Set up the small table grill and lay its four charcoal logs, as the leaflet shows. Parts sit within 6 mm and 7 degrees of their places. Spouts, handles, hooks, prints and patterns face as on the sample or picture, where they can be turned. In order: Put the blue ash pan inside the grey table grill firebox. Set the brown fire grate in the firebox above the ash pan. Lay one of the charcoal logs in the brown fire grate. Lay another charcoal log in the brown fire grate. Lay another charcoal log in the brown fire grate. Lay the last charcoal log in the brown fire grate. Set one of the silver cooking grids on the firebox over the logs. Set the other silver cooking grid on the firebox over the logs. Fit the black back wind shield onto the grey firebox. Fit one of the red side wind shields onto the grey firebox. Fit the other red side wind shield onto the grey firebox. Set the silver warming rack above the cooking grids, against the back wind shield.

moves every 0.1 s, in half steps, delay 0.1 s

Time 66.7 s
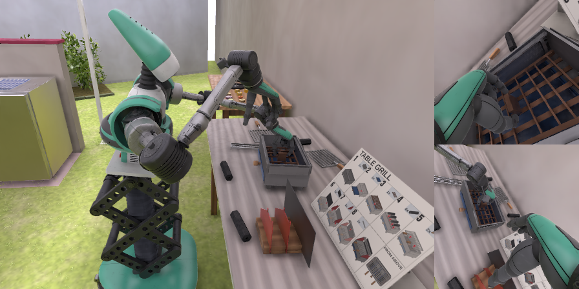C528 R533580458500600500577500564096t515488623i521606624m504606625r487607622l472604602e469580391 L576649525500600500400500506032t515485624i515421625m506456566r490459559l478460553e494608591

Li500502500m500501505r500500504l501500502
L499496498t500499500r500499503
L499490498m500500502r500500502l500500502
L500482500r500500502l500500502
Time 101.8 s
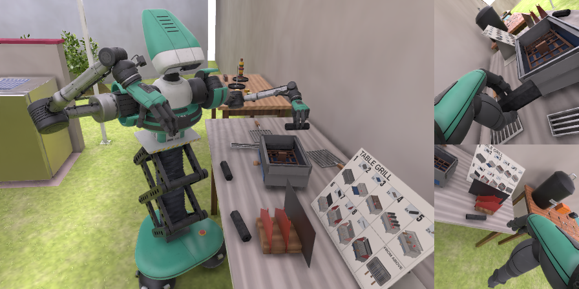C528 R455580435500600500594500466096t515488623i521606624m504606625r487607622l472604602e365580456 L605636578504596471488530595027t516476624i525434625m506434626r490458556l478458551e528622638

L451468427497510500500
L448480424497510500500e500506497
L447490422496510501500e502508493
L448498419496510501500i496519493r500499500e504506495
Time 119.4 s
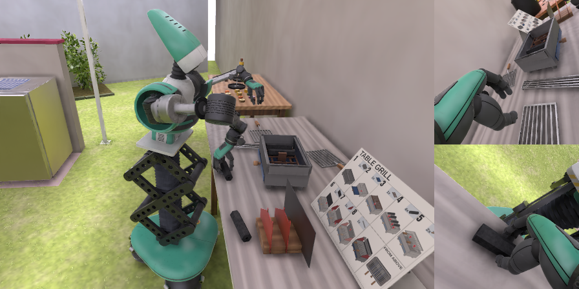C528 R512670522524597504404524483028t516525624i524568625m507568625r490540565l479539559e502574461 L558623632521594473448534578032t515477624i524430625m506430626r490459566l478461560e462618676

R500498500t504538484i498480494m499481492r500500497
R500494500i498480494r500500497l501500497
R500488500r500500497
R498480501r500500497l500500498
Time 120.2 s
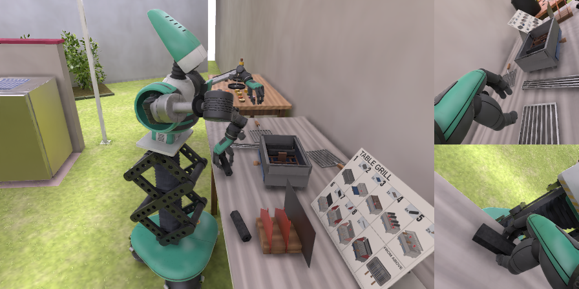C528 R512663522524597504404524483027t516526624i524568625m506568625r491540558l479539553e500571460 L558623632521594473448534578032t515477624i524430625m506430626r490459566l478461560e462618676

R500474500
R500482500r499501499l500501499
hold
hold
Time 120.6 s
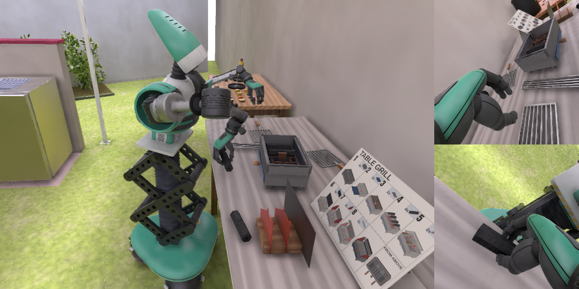C528 R512658522524597504404524483027t516526624i524568625m506568625r490541557l479541552e499569459 L558623632521594473448534578032t515477624i524430625m506430626r490459566l478461560e462618676

Rr500501499l500501499
R500498500
hold
R502496499500502500500
R506492498500506500500
R515484496500510500500
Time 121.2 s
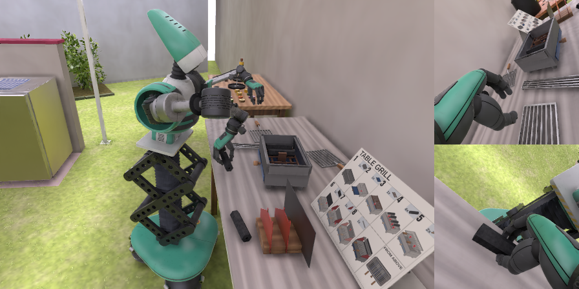C528 R512657522524597504404524484027t516526624i524568625m506568625r490542556l478542551e498568459 L558623632521594473448534578032t515477624i524430625m506430626r490459566l478461560e462618676

R521476494500516500500
R527468492500522500500
R533462490500528500500
R537460489500530500500e485482491
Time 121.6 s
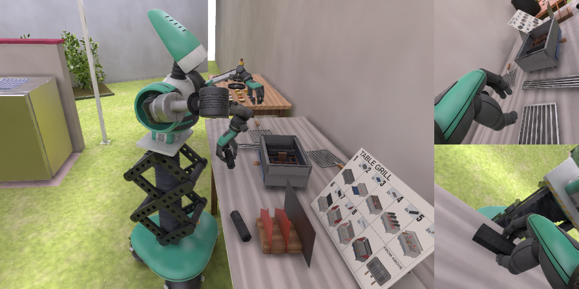C528 R516653521524597501403524495027t516526624i524568625m506568625r490542556l478542551e497567457 L558623632521594473448534578032t515477624i524430625m506430626r490459566l478461560e462618676

R537458489499532498500
R537458489499532498500
R537458489500532500500
R540456489500530500500
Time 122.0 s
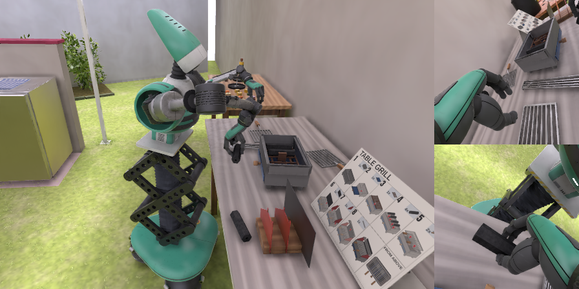C528 R524644518524597495405524518027t516526624i524568625m506568625r490542556l478542551e494564456 L558623632521594473448535578032t515477624i524430625m506430626r490459566l478461560e462617676

R540458489500530500500
R539460488499532498500
R539462488499532498500
R537468489500532500500
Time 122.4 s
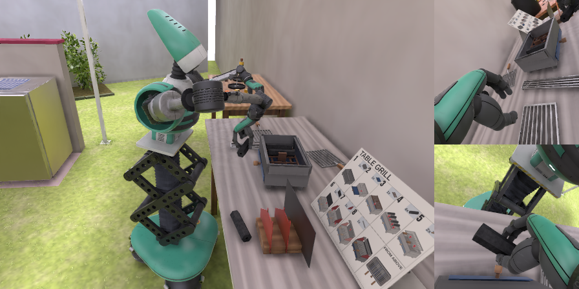C528 R533635516522597490411524539027t516526624i524568625m506568625r490542556l478542551e492562455 L558623632521594473448534578032t515477624i524430625m506430626r490459566l478461560e462617676

R538478491500532500500
R540486489499530498500
R539492488499530498500
R537496489500532500500
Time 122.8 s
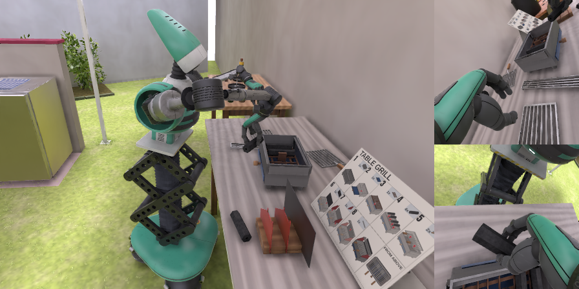C528 R541630513519597484423525559027t516526624i524568625m506568625r490542556l478542551e493561456 L558623631521594473448534578032t515477624i524430625m506430626r490459566l478461560e462617676

R537498489500532500500e507498509
R539498488499530498500e507498509
R540498489499530498500e506500508
R539500488500532500500e510502510
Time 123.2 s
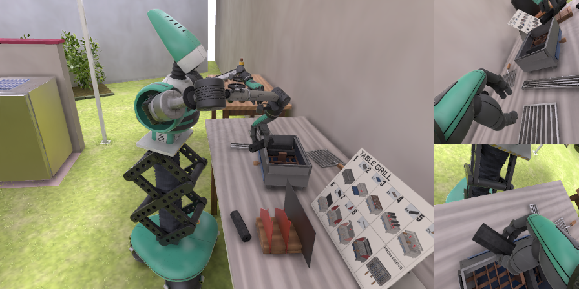C528 R549629510515597480439525575027t516526624i524568625m506568625r490542556l478542551e494561458 L558623632521594473448534578032t515477624i524430625m506430626r490459566l478461560e462618676

R539500488500532500500
R539498488500530497500
R539500488499530498500
R539502488500532500500
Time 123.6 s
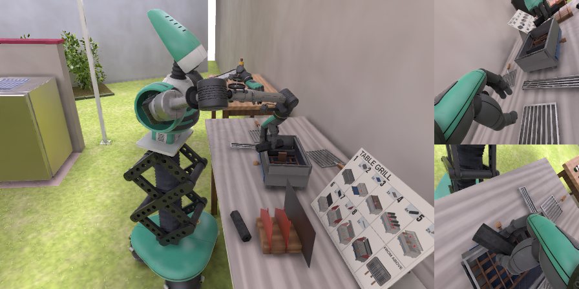C528 R558629507509597477458525587027t516526624i524568625m506568625r490542556l478542551e496562459 L558623631521594473448534578032t515477624i524430625m506430626r490459566l478461560e462618676

R540504489500532500500
R539506488500530500500
R537508489499530498500
R537510489499530498500
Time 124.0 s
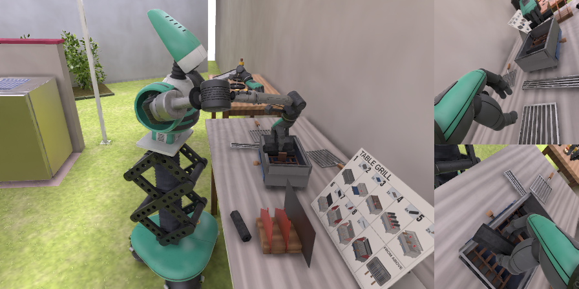C528 R566630505503597475480525595027t516526624i524568625m506568625r490542556l478542551e499563462 L558623632521594473448534578032t515477624i524430625m506430626r490459566l478461560e462618676

R534512489500528500500
R528514491500522500500
R521512494499516498500
R513510497500510497500
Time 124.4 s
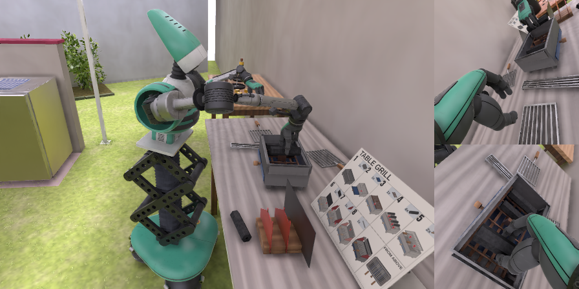C528 R573633502497597475500525597027t516526624i524568625m506568625r490542556l478542551e501566464 L558623632521594473448534578032t515477624i524430625m506430626r490459566l478461560e462618676

R506508498502506499500
R502504499500502500500
hold
hold
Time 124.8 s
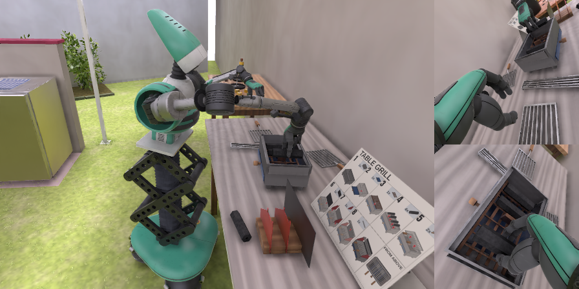C528 R575635502497597475505525597027t516526624i524568625m506568625r490542556l478542551e502567465 L558623631521594473448534578032t515477624i524430625m506430626r490459566l478461560e462618676

hold
hold
R499502498
R499506496
R499518493
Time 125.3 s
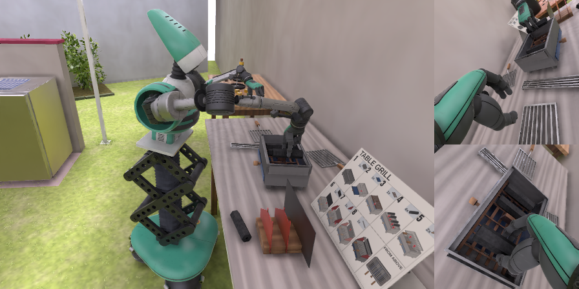C528 R575636502497597475505526597027t516526624i524568625m506568625r490542556l478542551e502567465 L558623632521594473448534578032t515477624i524430625m506430626r490459566l478461560e462617676

R498532491
R498546491i497480493m499482493r500501500
R498552491
R499546493
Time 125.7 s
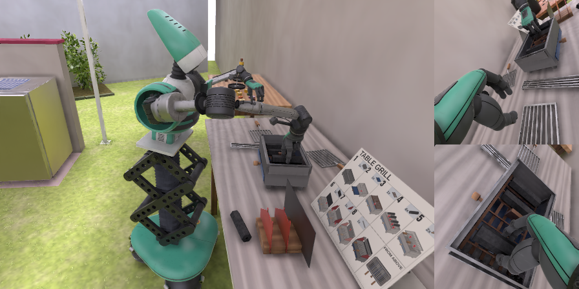C528 R575644500497597474505526597027t516526624i524568625m506568625r490543556l478542551e502570464 L558623632521594473448534578032t515477624i524430625m506430626r490459566l478461560e462618676

R499538496
R500522500
R498510501
R500502500
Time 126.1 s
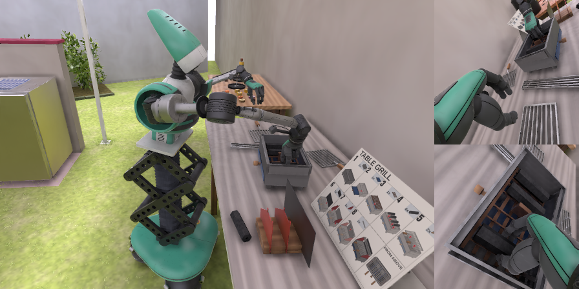C528 R575651499497597475505526597027t516526624i524568625m506568625r490543556l478542551e503574463 L559623631521594473448534578032t515477624i524430625m506430626r490459566l478461560e462618676

hold
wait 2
Rt501520494i499490497m500491497
Rt501500500i500499500m500499500
Rt500499500i500501500m500501500
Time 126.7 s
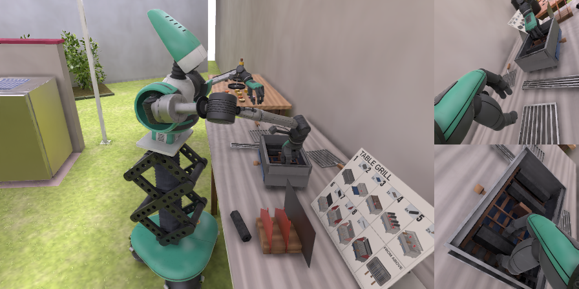C528 R575651499497597475505526597027t516526624i524568625m506568625r490543556l478542551e503574463 L558623632521594473448534578032t515477624i524430625m506430626r490459566l478461560e462618676

Rt500499500i500502500m500502500
Rt500500499i500502500m500502500
Rt500499500i500503500m500503500
Rt500494500i500506500m500506500r500498503l500498503
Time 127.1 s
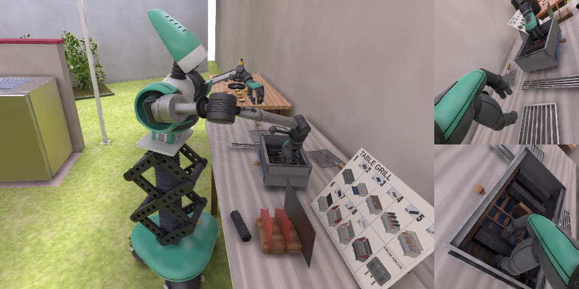C528 R575651499497597475505526597032t516523624i524570625m506570625r490543556l478542551e503574463 L558623632521594473448534578032t515477624i524430625m506430626r490459566l478461560e462618676

Rt499495500m500505500r500497504l500499503
Rm500502500r500498506l501498506
Rl500500504
Rt499500500r500500503l500500503
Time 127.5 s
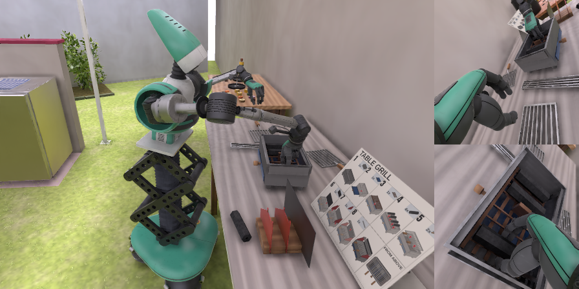C528 R575651499497597475505526597042t515519624i524576625m507575625r490540560l478540554e503574463 L558623632521594473448534578032t515477624i524430625m506430626r490459566l478461560e462618676

R498496501i500498500r500500502l500500502
R500488503r500500502
R501478504r500500502
R502466509r500500502l500500501
